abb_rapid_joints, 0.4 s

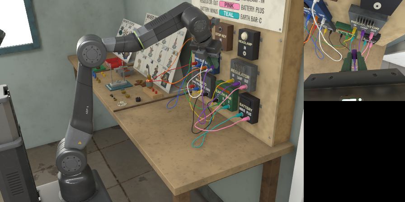R joints 13 25 42 19 86 -33, 639 -122 1142, 50 21 -84, 40 -92 0, 13. Torso joints 261. Base. Camera -46 -1096 1541, 36 83 -42, 91 -42 -6
MoveAbsJ [12.8,24.7,41.9,18.7,86.0,-33.1], vmax, fine, tool0;
g_MoveTo 13.4;
Set_torso [261.1];
Set_base [0.0,0.0,0.0];

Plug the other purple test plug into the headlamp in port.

MoveAbsJ [8.3,33.3,26.8,6.7,85.8,-10.7], vmax, fine, tool0;
g_MoveTo 0.0;
Set_base [-0.1,0.0,0.0];
